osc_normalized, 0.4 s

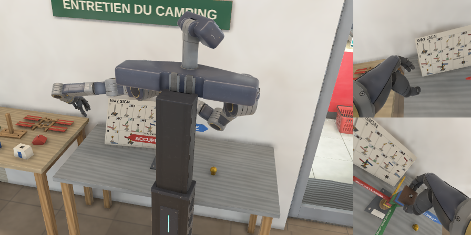R 395 216 1063, 0 -3 -100, 99 16 -1, 50, tips 15 10 124, 23 75 125, 7 75 125, -10 43 56, -22 42 51. L 314 683 1039, 15 -40 -91, -94 -35 0, 56, tips 15 -12 125, 24 -82 125, 6 -83 125, -10 -40 66, -21 -40 59. Base. Camera -1131 -315 1938, 84 26 -48, 31 -95 3

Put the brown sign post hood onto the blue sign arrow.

[-0.001, -0.001, -0.017, 0.000, 0.000, 0.000, 0.27, 0.000, -0.016, 0.005, 0.001, 0.010, 0.002, 0.000, 0.008, 0.003, 0.000, 0.000, 0.000, 0.000, 0.000, 0.000, 0.000, 0.000, 0.000, 0.000, 0.000, 0.000, -0.17, 0.000, 0.000, 0.000, 0.000, 0.000, 0.000, 0.000, 0.000, 0.000, 0.000, 0.000, 0.000, 0.000, 0.000, 0.000, 0.000, 0.000, 0.000]
